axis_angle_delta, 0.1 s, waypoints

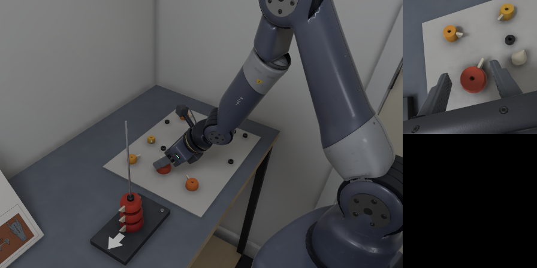R 531 147 45, 59 30 -75, 44 -90 -1, 57. Base. Camera -69 516 661, 62 -51 -60, -58 -81 8

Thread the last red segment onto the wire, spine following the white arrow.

position: 0.2 0.1 -2.7
base: 0.0 0.1 0.0
